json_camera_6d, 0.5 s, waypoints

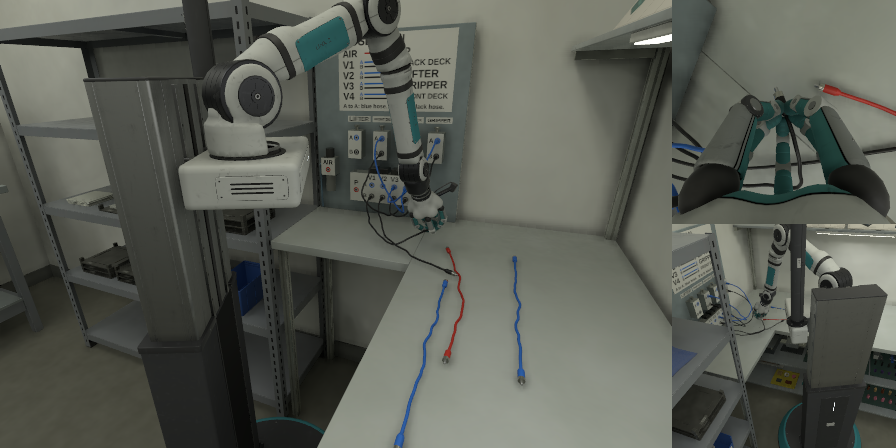R 311 8 1190, 38 64 67, -57 73 -37, 10, tips 0 -12 146, 11 -4 145, 9 10 146, -10 10 146, -10 -3 145. Base. Camera 530, -2 -93 -37
{"arm": {"position": [0.311, 0.008, 1.190], "rotation": [0.728, 0.238, -0.643, -0.569, 0.733, -0.372], "gripper": 0.010, "thumb": [0.000, -0.012, 0.146], "index": [0.011, -0.004, 0.145], "middle": [0.009, 0.010, 0.146], "ring": [-0.010, 0.010, 0.146], "little": [-0.010, -0.003, 0.145]}, "base": [0.000, 0.000, 0.000]}

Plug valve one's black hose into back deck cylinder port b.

{"arm": {"position": [0.273, 0.011, 1.152], "rotation": [0.728, 0.238, -0.643, -0.569, 0.733, -0.373], "gripper": 0.000, "thumb": [0.000, -0.008, 0.144], "index": [0.006, -0.003, 0.142], "middle": [0.003, 0.005, 0.142], "ring": [-0.004, 0.005, 0.142], "little": [-0.006, -0.002, 0.143]}, "base": [0.000, 0.000, 0.000]}
